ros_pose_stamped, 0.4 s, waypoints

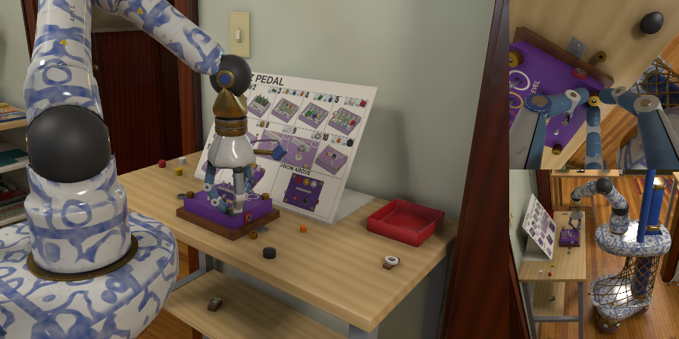R 352 -44 59, 0 0 -100, -100 4 0, 15, tips 0 -16 145, 13 8 145, -14 7 146. Base. Camera -272 -591 432, 74 58 -34, 62 -78 0
pose: {position: {x: 0.3523, y: -0.0444, z: 0.0590}, orientation: {x: -0.693, y: 0.721, z: 0.000, w: 0.002}}
gripper: {position: 0.0153}
thumb: {thumb_x: 0.0000, thumb_y: -0.0157, thumb_z: 0.1451}
index: {index_x: 0.0127, index_y: 0.0084, index_z: 0.1451}
middle: {middle_x: -0.0144, middle_y: 0.0072, middle_z: 0.1456}
base: {forward: 0.0000, left: 0.0000, turn_left: 0.000}

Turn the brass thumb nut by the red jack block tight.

pose: {position: {x: 0.3524, y: -0.0441, z: 0.0682}, orientation: {x: -0.693, y: 0.721, z: 0.000, w: 0.002}}
gripper: {position: 0.0200}
thumb: {thumb_x: 0.0000, thumb_y: -0.0177, thumb_z: 0.1461}
index: {index_x: 0.0157, index_y: 0.0094, index_z: 0.1461}
middle: {middle_x: -0.0154, middle_y: 0.0092, middle_z: 0.1466}
base: {forward: 0.0003, left: -0.0003, turn_left: 0.000}
